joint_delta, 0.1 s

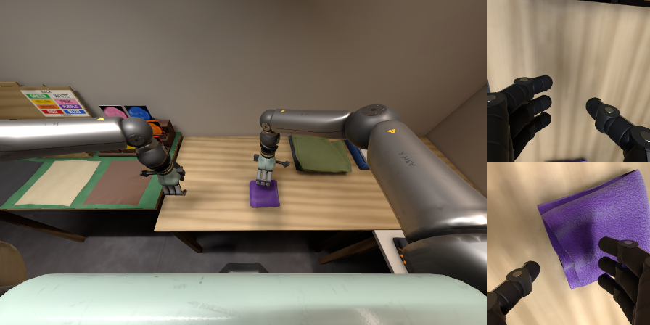R joints 86 13 -113 70 -70 11 -18, 554 -100 826, -15 0 -99, -96 25 14, 63, tips 0 -41 145, 23 40 147, 0 40 147, -23 40 147. L joints 99 54 -116 120 -68 -12 -27, 469 263 903, 14 0 -99, 99 -1 14, 36, tips 0 28 145, 23 -26 147, 0 -26 146, -23 -26 147. Torso joints 769. Base. Head 0 52. Camera 130 1 1489, 61 0 -79, 0 -100 0

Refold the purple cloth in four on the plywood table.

R492525525544498461596503t500498500i500502500m500502500r500502500 L500500500500500500500499t500500500i500500500m500499500r500500500 B500500500
